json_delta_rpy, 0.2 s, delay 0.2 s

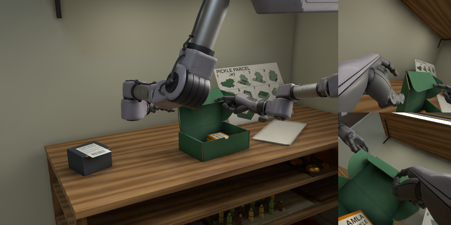R 393 -64 139, 72 32 -62, 55 29 79, 0, tips 33 78 95, 27 111 121, 5 40 64, -11 37 59, -27 36 54. L 442 181 200, 4 -90 -43, -92 13 -36, 29, tips 15 -16 124, 23 -77 125, 5 -44 74, -11 -40 66, -27 -38 59. Base. Camera -658 817 525, 83 -48 -27, -51 -86 -3

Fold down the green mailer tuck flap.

{"right": {"position": {"x": -28.8, "y": -26.7, "z": -0.1}, "rotation": {"roll": 1.5, "pitch": 0.0, "yaw": 2.3}, "index": {"index_x": -0.1, "index_y": -0.6, "index_z": 1.3}}}
